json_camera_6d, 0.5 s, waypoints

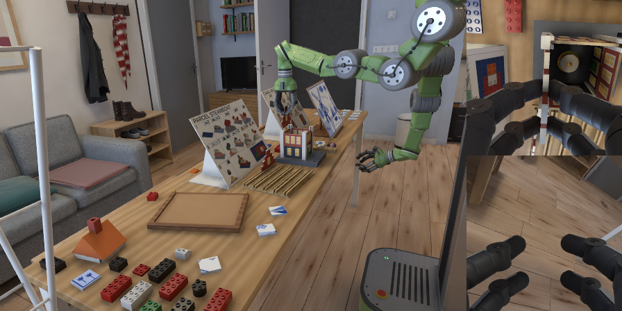R 675 40 1663, -64 23 74, 32 -79 52, 29, tips 18 -23 147, 18 22 147, -18 22 147, -18 -22 147. L 233 -195 1388, 7 94 34, 88 10 -46, 0, tips 18 8 146, 18 -7 147, -18 -8 146, -18 7 146. Base. Camera 1278, -7 -94 -34
{"right": {"position": [0.675, 0.040, 1.663], "rotation": [-0.701, -0.569, -0.430, 0.321, -0.790, 0.522], "gripper": 0.029, "thumb": [0.018, -0.023, 0.147], "index": [0.018, 0.022, 0.147], "middle": [-0.018, 0.022, 0.147], "ring": [-0.018, -0.022, 0.147]}, "left": {"position": [0.233, -0.195, 1.388], "rotation": [0.464, -0.329, 0.822, 0.883, 0.100, -0.459], "gripper": 0.000, "thumb": [0.018, 0.008, 0.146], "index": [0.018, -0.007, 0.147], "middle": [-0.018, -0.008, 0.146], "ring": [-0.018, 0.007, 0.146]}, "base": [0.000, 0.000, 0.000]}

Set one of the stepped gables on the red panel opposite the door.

{"right": {"position": [0.675, 0.040, 1.663], "rotation": [-0.701, -0.568, -0.431, 0.321, -0.791, 0.521], "gripper": 0.030, "thumb": [0.018, -0.023, 0.147], "index": [0.018, 0.023, 0.147], "middle": [-0.018, 0.023, 0.147], "ring": [-0.018, -0.023, 0.147]}, "left": {"position": [0.233, -0.186, 1.389], "rotation": [0.460, -0.329, 0.825, 0.885, 0.097, -0.455], "gripper": 0.000, "thumb": [0.018, -0.008, 0.138], "index": [0.018, 0.017, 0.133], "middle": [-0.018, 0.014, 0.134], "ring": [-0.018, -0.018, 0.133]}, "base": [0.000, 0.000, 0.000]}
